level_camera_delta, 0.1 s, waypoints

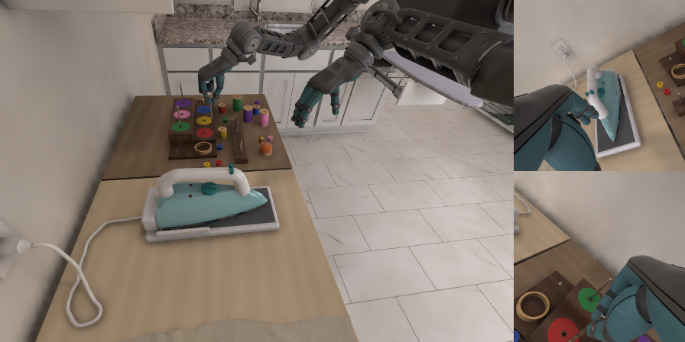R -132 415 794, -10 99 -3, -94 -10 -33, 0, tips 15 37 124, 16 54 126, 7 44 70, -10 40 62. L 165 313 554, -1 100 0, 91 0 41, 96, tips 15 12 123, 21 -106 124, 4 -106 125, -13 -107 122. Base. Camera 567, 4 68 73, 100 -6 0

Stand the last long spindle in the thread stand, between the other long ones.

R471499515500500500500t501504499i501496499m500500501r500500500 L500500500500499499500 B500500500
